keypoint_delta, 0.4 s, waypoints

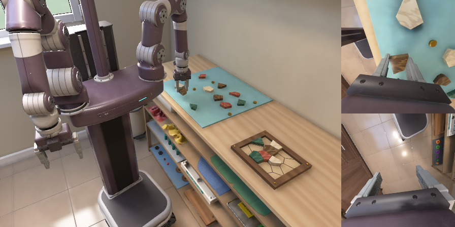R -366 577 526, 0 100 0, 92 0 39, 94. L 50 726 1197, 0 100 0, 98 0 20, 45. Base. Camera 1645, -1 60 80, 100 2 0

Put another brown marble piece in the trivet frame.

R501500499499500501499501501 L622477404495500498504500501 B500500500
